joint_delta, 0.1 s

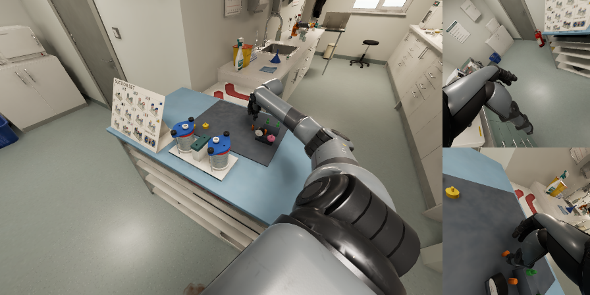R joints 22 66 -10 67 55 -56 19, 598 -654 131, 0 1 -100, 90 -44 0, 40, tips 17 18 124, 26 75 125, 6 75 124, -13 41 67. L joints -24 71 65 127 90 -97 16, 371 481 404, 0 0 -100, -100 0 0, 96, tips 17 13 122, 29 -106 123, 6 -107 125, -18 -107 121. Torso joints 730. Base. Head -38 45. Camera 114 -50 628, 56 -44 -71, -62 -79 0

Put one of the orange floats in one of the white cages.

R537465467423435529561499t500499500i500500500r500500500 L500499501500501499499500 B500500500 E500500
